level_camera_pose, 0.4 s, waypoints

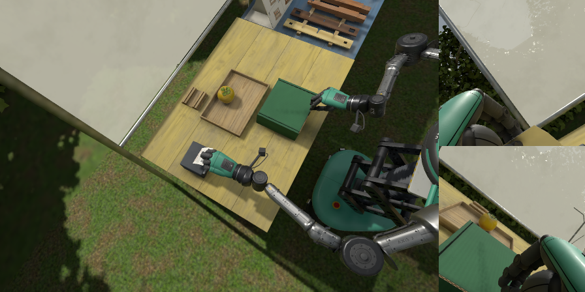R 306 873 464, -37 90 21, -77 -43 47, 0, tips 15 41 124, 24 50 125, 6 50 125, -10 41 60, -21 40 55. L -127 820 249, -67 67 32, 60 74 -31, 0, tips 15 -40 123, 23 -51 124, 6 -52 125, -10 -42 56, -22 -42 51. Base. Camera 1809, -9 94 33, 100 10 0
R576718366463590521423457547000t500500500i500500500m500500500r500500500l500500500 L468705312433567532560574469000t500500500i500500500m500500500r500500500l500500500 B500500500

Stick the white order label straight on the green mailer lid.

Rt500503499i499498499m500498499 L468704312434568532560574469000t500493498i499504499m499503498
